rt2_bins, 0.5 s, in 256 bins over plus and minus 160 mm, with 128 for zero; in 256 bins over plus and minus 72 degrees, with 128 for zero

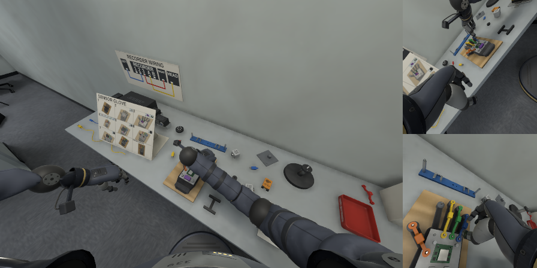R 485 -15 68, -1 1 -100, 71 -70 -1, 15, tips 15 26 124, 15 68 125, 7 44 74, -10 41 64, -21 39 59. L 339 330 143, 0 0 -100, -64 77 0, 14, tips 15 -27 124, 16 -67 126, 6 -44 74, -10 -40 66, -21 -39 59. Base. Head 0 48. Camera 129 0 689, 67 0 -74, 0 -100 0

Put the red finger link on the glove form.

0 98 68 157 126 130 132 216 128 128 128 128 128 128 128 128 128 128 128 129 128 128 128 128 128 128 128 128 128 220 128 128 128 128 128 128 128 128 128 128 128 128 128 128 128 128 128 128 128 128
